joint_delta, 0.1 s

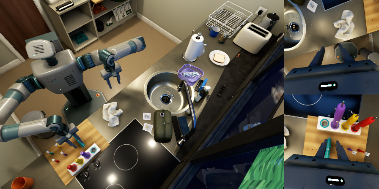R joints 117 29 -101 107 -85 76 -117, 625 -81 982, 33 8 -94, 25 -97 0, 37. L joints 133 59 -88 121 126 -109 73, 407 310 1118, 9 1 -100, 8 -100 0, 60. Torso joints 555. Base. Camera 996 142 2065, -39 27 -88, 51 86 4

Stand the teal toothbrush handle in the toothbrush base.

R474451503377649602405500 B500500500
